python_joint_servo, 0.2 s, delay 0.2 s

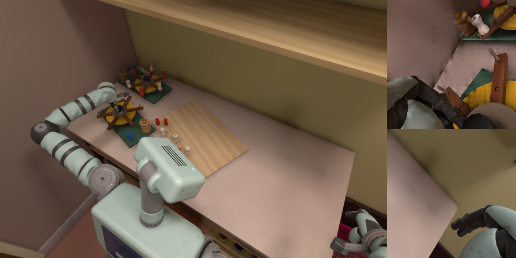R joints -66 89 133 104 155 -123 59, 324 -457 331, 0 0 -100, 100 0 0, 81, tips 13 -10 103, 18 89 104, 3 90 105. L joints 120 118 -104 106 95 -94 110, 468 584 93, 0 0 -100, -41 -91 0, 22, tips 13 -4 106, 18 -40 103, 4 -35 99. Torso joints 112. Base. Camera 25 -220 919, 51 35 -79, 53 -84 -3
right.servo_j([-1.148, 1.549, 2.322, 1.808, 2.711, -2.152, 1.026])
right.gripper.move(0.081)
right.move_thumb(0.013, -0.010, 0.103)
right.move_index(0.018, 0.089, 0.104)
right.move_middle(0.003, 0.090, 0.105)
left.servo_j([2.102, 2.060, -1.815, 1.854, 1.661, -1.647, 1.912])
left.gripper.move(0.022)
left.move_thumb(0.013, -0.004, 0.106)
left.move_index(0.018, -0.040, 0.103)
left.move_middle(0.004, -0.035, 0.099)
torso.move(0.112)
base.move(0.000, 0.000, 0.000)

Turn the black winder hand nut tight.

right.servo_j([-1.147, 1.549, 2.321, 1.810, 2.710, -2.151, 1.026])
left.servo_j([2.151, 2.134, -1.858, 1.857, 1.618, -1.422, 1.517])
left.gripper.move(0.005)
left.move_thumb(0.018, -0.023, 0.105)
left.move_index(0.017, -0.032, 0.099)
